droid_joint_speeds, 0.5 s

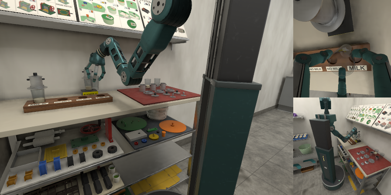R joints 39 37 98 33 -89 152, 555 -272 138, 26 1 -97, -97 -5 -26, 51, tips 0 -33 152, 30 17 152, -29 17 152. Torso joints 636. Base. Camera 34 527 266, 21 -94 -26, -97 -22 3

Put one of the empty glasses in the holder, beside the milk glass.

[-0.48, 0.03, -0.10, -0.15, 0.14, 0.10, 0.76, 0.000, 0.000, 0.000, 0.000, 0.000, 0.000, 0.000, 0.000, 0.000, 0.000, 0.000, 0.000, 0.000]
